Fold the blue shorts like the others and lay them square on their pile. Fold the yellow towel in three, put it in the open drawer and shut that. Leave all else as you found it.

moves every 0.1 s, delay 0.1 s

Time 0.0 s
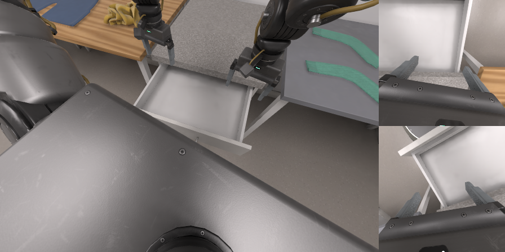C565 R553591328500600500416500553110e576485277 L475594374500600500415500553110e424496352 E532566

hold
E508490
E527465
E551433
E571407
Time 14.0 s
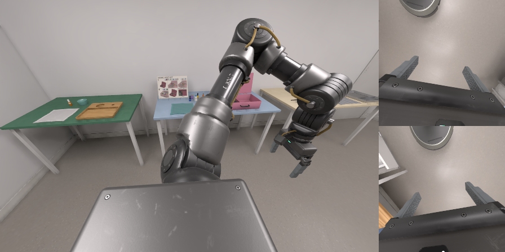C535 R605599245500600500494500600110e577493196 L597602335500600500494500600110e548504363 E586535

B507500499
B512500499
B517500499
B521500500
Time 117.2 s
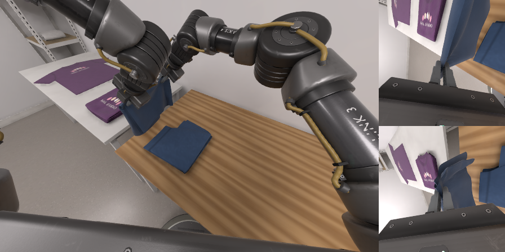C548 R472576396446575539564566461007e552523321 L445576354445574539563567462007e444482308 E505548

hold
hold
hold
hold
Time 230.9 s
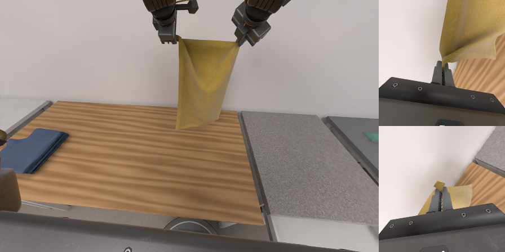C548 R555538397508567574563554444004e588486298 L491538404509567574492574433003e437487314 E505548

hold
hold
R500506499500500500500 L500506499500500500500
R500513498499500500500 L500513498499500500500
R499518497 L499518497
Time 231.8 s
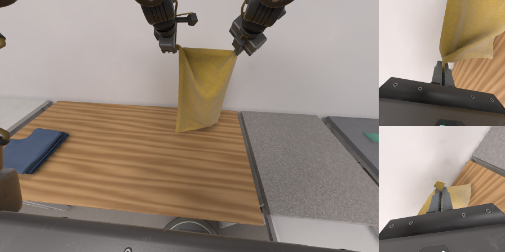C548 R554546395509569572563552443004e589489300 L490546402509569572492572431003e435489316 E505548

R498515485 L499515485
R498515481498500500500e505498496 L498515481498500501500e495497497
R497516477e506497495 L497516478e493496496
R497516476498500501500e506497495 L496516476498500500500
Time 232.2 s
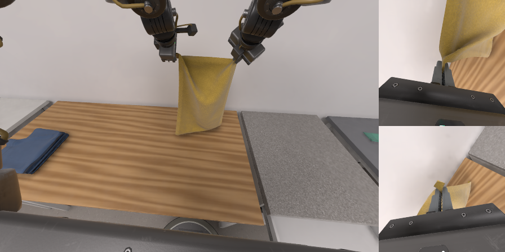C548 R554552389509571570563551441004e591489300 L490552396508571570492571430003e434490316 E505548

R497518475497499501500 L497518475497500500500
R498520475496500501500 L497520475496500500500
R498522474496500500500 L498522475496500501500
R498524473496500500500 L498524474496500501500
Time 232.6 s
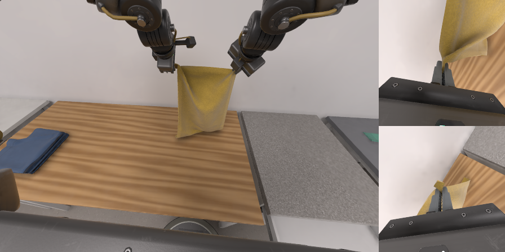C548 R553559380508573568563549440004e593488299 L488559387508573568492568427003e431489316 E505548

R497525472495500500500 L497525472495500501500
R497526471495500501500 L496526470495500500500
R496527470494500501500 L497527469494500500500
R497529469494500500500e498503503 L497529469494500501500
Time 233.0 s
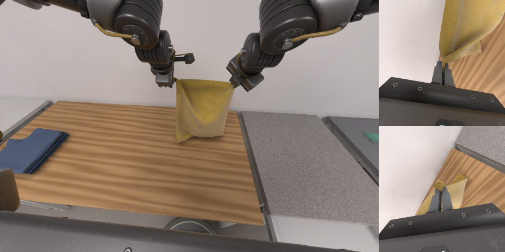C548 R551569369507577564563546437004e595490299 L487569376507577564491564424003e429490316 E505548

R497530468493500500500e496502504 L497530468493500501500
R497531467492500500500e496504505 L496531467492500501500
R496530466491500501500e497506506 L496530466491500501500
R496530467491500501500 L496530467491500501500
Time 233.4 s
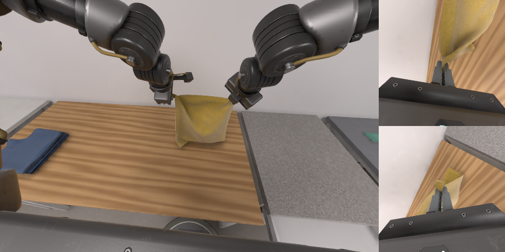C548 R550581357507582557563541433004e594491301 L486581364507582557490557418003e429492318 E505548

R496530466490500501500 L497530466490500501500e505506505
R497531466490500501500 L497531466490500501500e506507506
R497531467489500501500 L496530467489500501500
R497530468489500501500 L496529468489500501500
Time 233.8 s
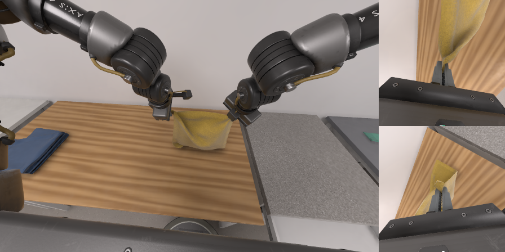C548 R548592344505589546562534429004e593494304 L484592351505588546490547412003e431494320 E505548

R496529469489500501500 L496529468489500501500
R496528469490500501500 L497528469490500501500
R497527470490500501500 L497527470490500501500
R497525471490500501500e493512510 L498525472490500501500
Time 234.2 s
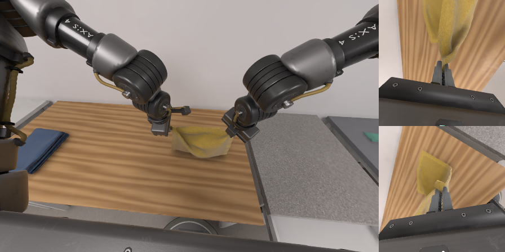C548 R547603332504594534562525425004e592499308 L483603339504594534489534407003e433500324 E505548

R498525472490500500500e493513510 L497525472490500501500
R497522475491500500500e494513510 L497523474491500501500
R497522476491500501500 L497522476492500501500
R498520478492500501500 L498520478492500501500
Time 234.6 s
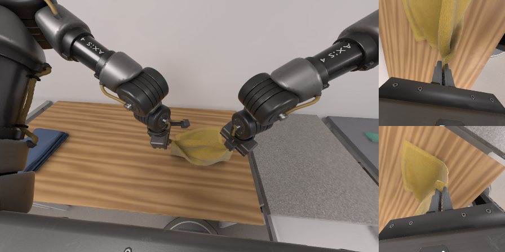C548 R546612322503597523562516423004e590505312 L482613329503597523489523403003e435505328 E505548

R499519479493501501500 L498519479492500501500e505513507
R498517480493501500500 L498517480493500501500
R498516481493500500500 L498516481493500501500
R498515482493500500500 L498515483494500500500
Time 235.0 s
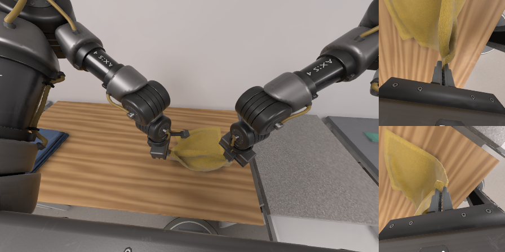C548 R545620314502599513561510421004e589511316 L481620321501599514489514402003e437511331 E505548

R498515484493500500500 L498514484493500500500
R498514485494500500500 L498514485494500500500
R498513486494500500500 L498513485494500501500
R499512486495500501500 L498512485494500501500
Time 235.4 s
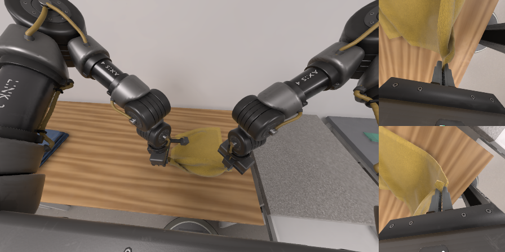C548 R544625308501600505561504421004e588516318 L480625315501600506489506401003e438516333 E505548

R499510487495500501500 L499510487495500501500
R500507491 L500507492
L500503496498500500500
hold
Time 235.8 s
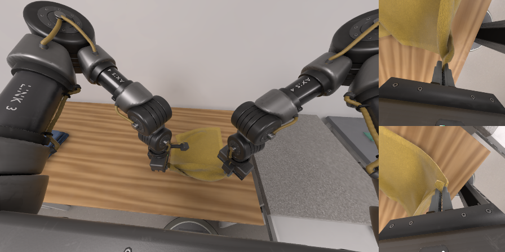C548 R544629304500600500561500421004e589521320 L480629311500600501489501401003e439521335 E505548

hold
hold
hold
hold
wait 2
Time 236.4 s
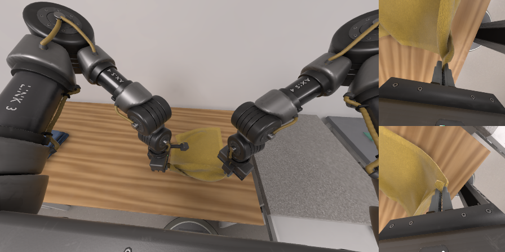C548 R544629304500600500561500421004e589521320 L480629311500600500489500401003e438521335 E505548

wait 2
R500494502501500499500 L500494503501500500500
R500487505e498484494 L501488506502500500500
R500482508502500499500 L501483508503500500500
R501481508503501499500 L501481508503500499500
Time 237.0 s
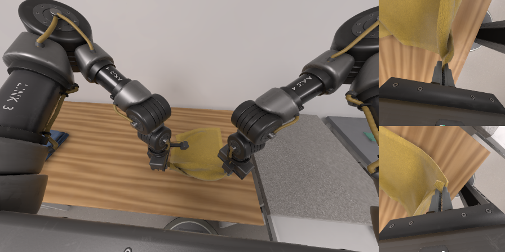C548 R544627305501600502561501421004e588519319 L480627312500600501489501401003e438519334 E505548

R501481509504501500500 L501480508504500499500e497479491
R502479510504500500500 L501479510504500500500e497477490
R501477512504500499500 L501477512505500500500e497476488
R502475513505500499500 L502475514505500500500
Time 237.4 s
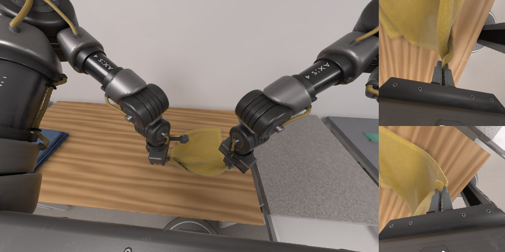C548 R544620308501600506561505421004e590512316 L480620316501600506489506401003e437511331 E505548

R501472515506500499500 L501472515506500499500
R502470516506500499500 L501470516506500499500
R502468518507500499500 L501468518507500499500
R502466520508501499500e505473480 L502466520508500499500
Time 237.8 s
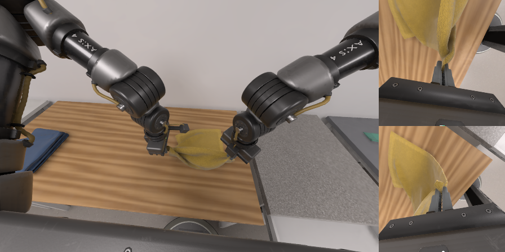C548 R545609314502599513561509421004e591502310 L481609321501599513489514402003e433503326 E505548

R502464522508501499500e505473478 L503465521509500499500
R502463523509500499500e505475478 L503463523509500499500
R502462524510500499500e506478479 L503462524510500499500
R502462525510500499500e506479480 L502461526510500499500
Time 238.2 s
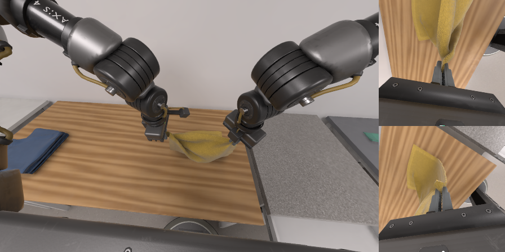C548 R546596322503597523561516422004e593493302 L482596329503597524489524404003e429494319 E505548

R503462526510500499500e505481480 L502462526510500499500
R503462527510500499500e504483481 L503462527511500499500
R503462528511500499500e504485482 L503463528511500499500
R502463528511500499500e502487484 L504463528511500499500
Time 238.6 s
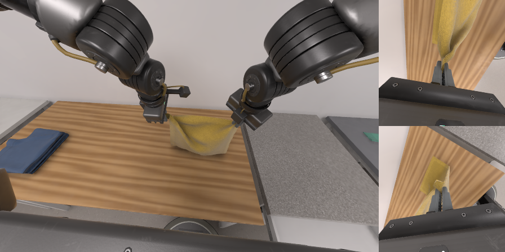C548 R547581332505593535561525425004e595485295 L483581339504593536489536407003e426487312 E505548

R503465528511500499500e502489486 L503465528510500499500
R503467527510500499500e501490489 L503467527510500499500
R503469526510500500500e501492490 L502469526510500499500
R502472524510500500500 L502472524510500499500
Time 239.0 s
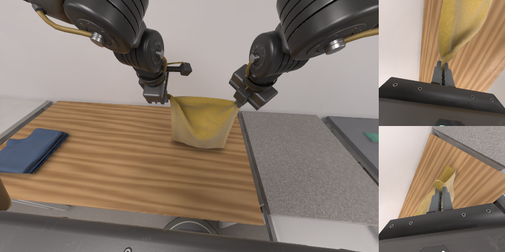C548 R548568342506588547562534429004e595481289 L484568350506588548490548413003e425482307 E505548

R502474522509500499500 L502474522509500499500
R502476520508500499500 L503476520508500499500
R502478519507500499500 L502478518507500499500
R502481518507500500500 L502480517507500499500e502495494
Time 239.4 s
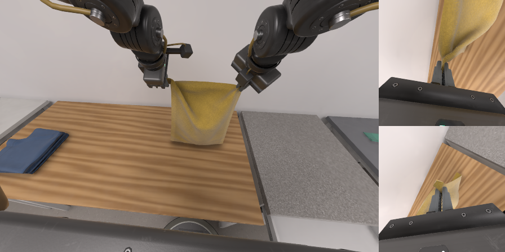C548 R549558351507582557562541433004e595479287 L485558359507582557491558419003e425480305 E505548

R502483516506500500500 L502482516506500499500e502495494
R502484514506500500500 L502484515506500499500
R502484513506500500500 L502485514506500500500
R501486512505500500500 L501486512505500500500
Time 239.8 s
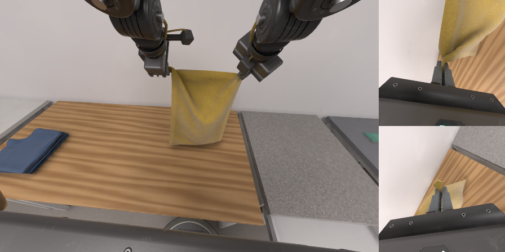C548 R550551357508577563562545436004e595478286 L486551365508577563491564423003e425479303 E505548

R500491509 L501491508
R500496504502500500500
L500499501501500500500
hold
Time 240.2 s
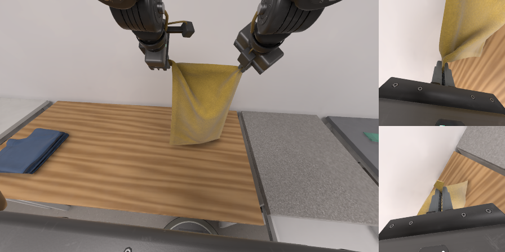C548 R550547361508575566562548438004e595478286 L486547368507574566491567426003e426478303 E505548

hold
hold
hold
hold
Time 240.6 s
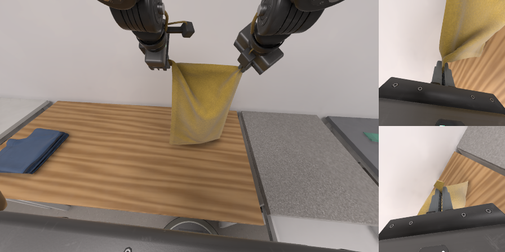C548 R550547361508574567562548438004e595478286 L486547368507574567491567426003e426478303 E505548

hold
hold
hold
hold
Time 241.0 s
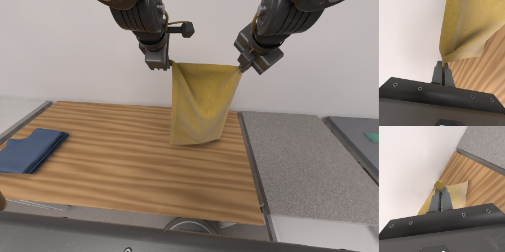C548 R550547361508574566562548438004e595478285 L486547368507574567491567426003e426478303 E505548

hold
hold
hold
hold
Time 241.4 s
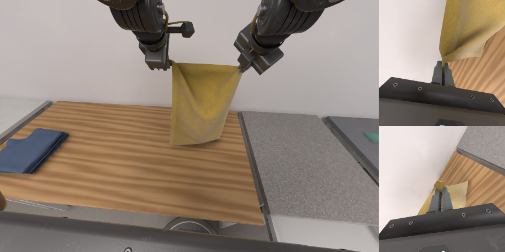C548 R550547361508574566562548438004e595478286 L486547368507574567491567426003e426478303 E505548

hold
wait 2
R500498501 L500499502
R500497503501500501500 L501498505501501500500
R500495505 L501497508501501501500
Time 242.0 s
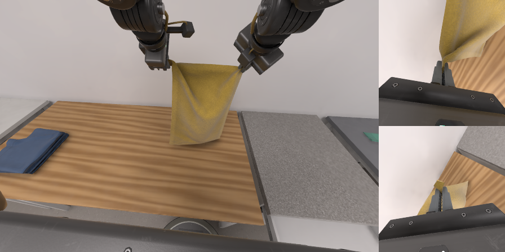C548 R550547361508574566562548438004e595478286 L486547369507574567491567426003e426478303 E505548

R501495505502501501500 L501497509502502501500
R501495505502502502500 L501496510502502501500
R501495505 L501496510502502501500
R500494506502501502500 L501496511
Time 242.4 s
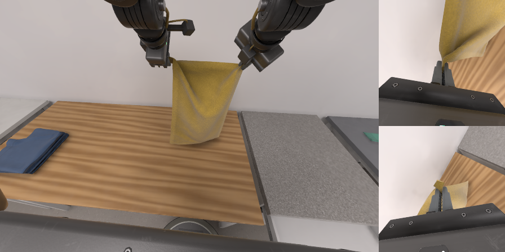C548 R550545363508573568561550438004e595478286 L487546372508573568489568428003e426479304 E505548

R501494507502502502500 L502496513502502502500
R501494508502502502500 L502496514502502502500
R501494508502502502500 L502496515502503502500
R501495508502502502500e497499500 L502497516502503502500
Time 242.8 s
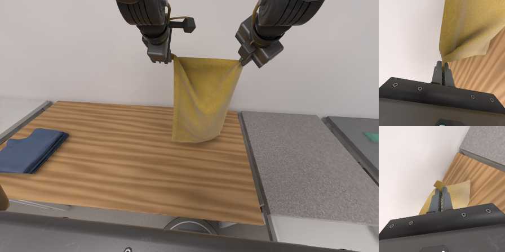C548 R551543366508572569558553438004e595478286 L487545377508572569486569429003e427480305 E505548

R500495509502503503500 L502497517502503502500
R500496510502503503500 L502498518502503503500
R500498511502503503500 L503498519502503503500
R501499511502503503500 L504499520502503503500
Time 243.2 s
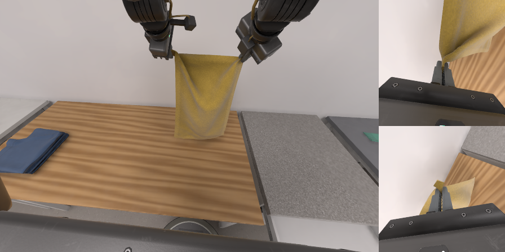C548 R551542369508571570555555437004e594478287 L488544383509571570481570431003e429482308 E505548

R501500511502503503500 L504499520502503503500
R501500511502503503500 L503500520502503503500
R501500511502503503500 L502500520502503503500
R501499511502503503500 L502500520502503502500
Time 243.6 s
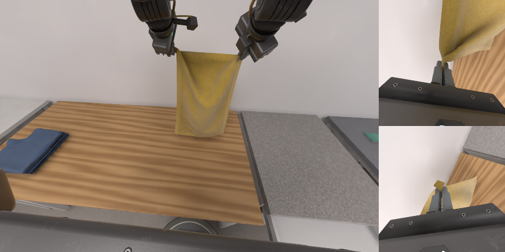C548 R551542373508570571550559436004e593480289 L489544391508570571476571433003e432484310 E505548

R500499511502503503500 L503500520502503502500
R500500511502503503500 L503500519502503503500
R500500511502503503500 L503500518502503503500
R500500510502502503500 L503501516502503503500
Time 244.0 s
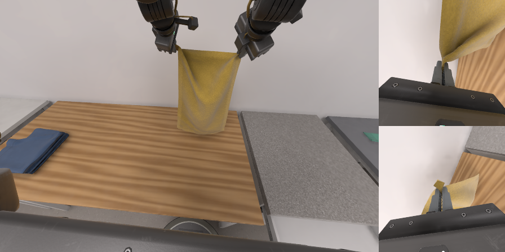C548 R552542378509569572546562436004e593481291 L491544399509569572471571436003e435486313 E505548

R500500509501502503500 L503500515502502502500
R500500508501502503500 L503500514502502502500
R500500507501502502500 L502501513501502502500
R500500507501502502500 L502502512501502502500
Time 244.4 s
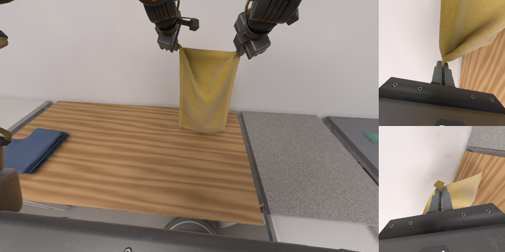C548 R552542382508568573542564436004e592483293 L492544405509568573467571438003e438489316 E505548

R499500506501502502500 L501501512501502502500
R499500506 L502501510
R500500505501501502500 L502501509501501501500
R500500505501501502500 L502501508501501501500
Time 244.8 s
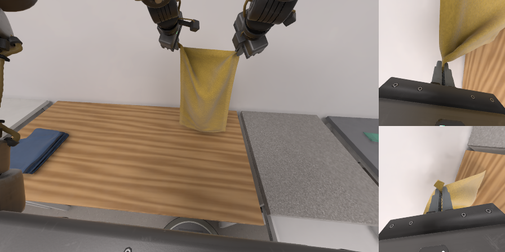C548 R552542384508567573539566435004e592484295 L492545410509567574464571440003e441491317 E505548

R500501504501502502500 L501501507501502502500
L501500505
L500500502
R500499500 L499500500500500500500
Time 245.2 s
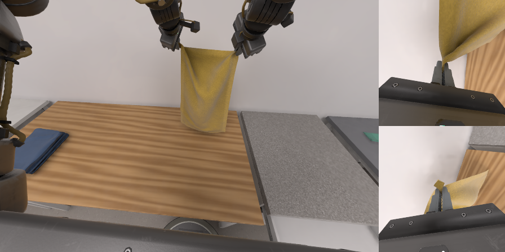C548 R551543386508567574537567435004e591485296 L493545413509567574462571441003e442492319 E505548

hold
hold
hold
hold
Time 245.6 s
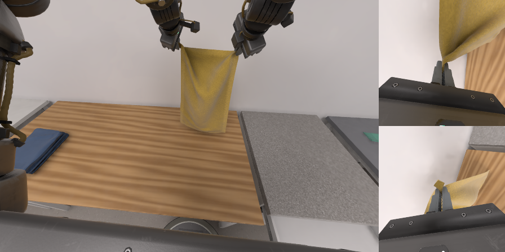C548 R552542386508567574537567435004e591485296 L493545413509567574462571441003e442492319 E505548

hold
hold
hold
hold
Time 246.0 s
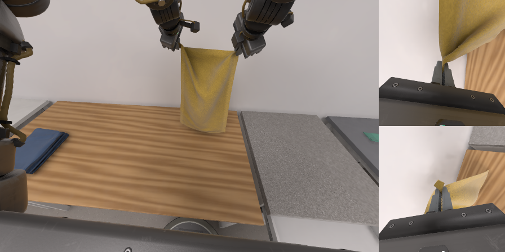C548 R552542386508567574537567435004e591485296 L493545413509567574462571441003e442492319 E505548

hold
hold
hold
hold
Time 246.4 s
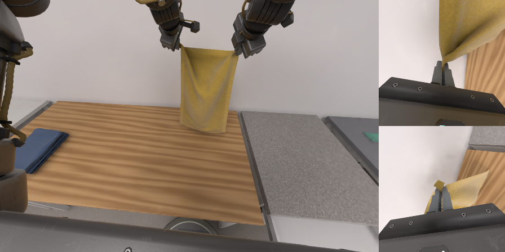C548 R552542386508567574537567435004e591485296 L493545413509567574462571441003e442492319 E505548

hold
hold
hold
hold
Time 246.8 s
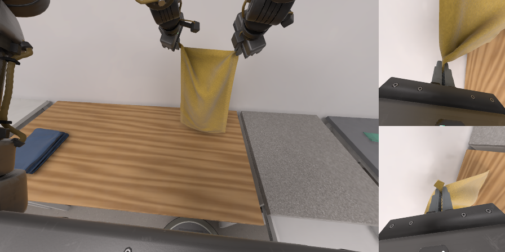C548 R552542386508567574537567435004e591485296 L493545413509567574462571441003e442492319 E505548

hold
hold
hold
hold
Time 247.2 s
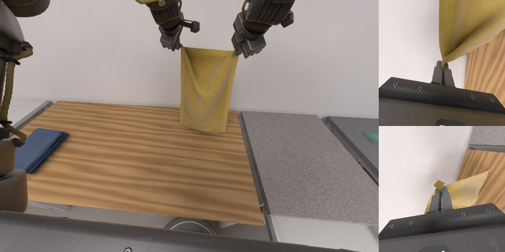C548 R552542386508567574537567435004e591485296 L493545413509567574462571441003e442492319 E505548

hold
hold
hold
hold
hold
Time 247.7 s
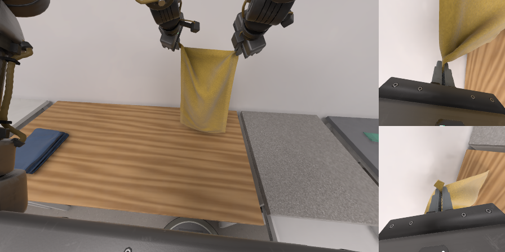C548 R552542386508567574537567435004e591485296 L493545413509567574462571441003e442492319 E505548

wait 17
R501501503499498498500 L499500496499498498500
R503503507499496496500e497500501 L499501493499496495500e498496497
R504505509499494494500 L498501491498495494500e495496497
R504505509499494494500 L497502491498495494500
R503505507499495494500 L497502490498494494500
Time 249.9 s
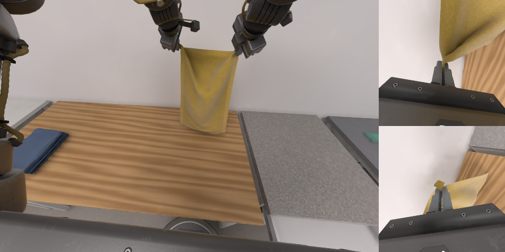C548 R552543388508568573542564436004e591485296 L493546411509567573468572438003e441491318 E505548

R502505505499495494500 L497503489499494495500
R501506502499495494500 L497503488499495495500
R501507500498494494500 L496504487499495495500
R500508498498494494500 L496505485498494494500
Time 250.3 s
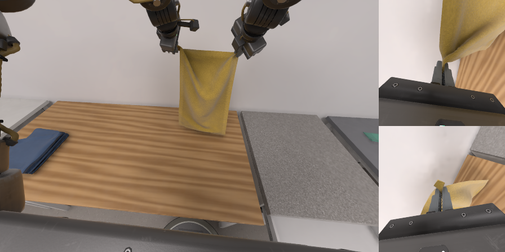C548 R553546390509568573552559438004e590486297 L491547407508568573478572435003e438491317 E505548

R500509498498495495500 L497506483498494494500
R500510497499495495500 L498507482498495495500
R500510497499496496500 L498508482498496496500
R500510494499497497500 L499509481
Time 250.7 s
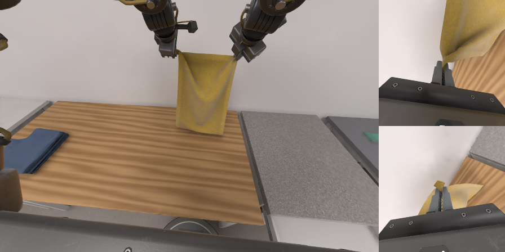C548 R554549390508569572560554441004e590487298 L490549401508569572488572432003e435490317 E505548

R500510491499498498500 L498509480499498498500
R499510486498499499500 L497510479498499499500
R498511481497499499500 L497511478497499499500
R498511477496500500500 L498512477497500500500
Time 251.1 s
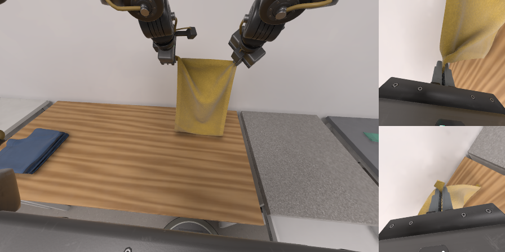C548 R553553387508570571563551442004e591488298 L489553393508570571491571430003e431489316 E505548

R498513474496500500500 L498513476496500500500
R497514473496500500500 L497514476496500500500
R497515473496499500500e502496495 L497515476495499500500
R497516474496499500500 L497517475495499500500
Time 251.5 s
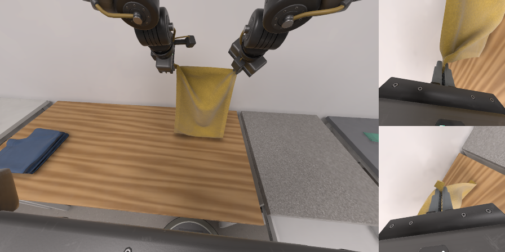C548 R552558378508573568563549440004e593487297 L488558385508573568491568427003e429489315 E505548

R498517474495500500500 L497518475495499500500e499497497
R497519474495500500500 L498519474495500501500
R497520474495500500500 L498520474495500501500
R497522474494500500500 L497521474495500501500
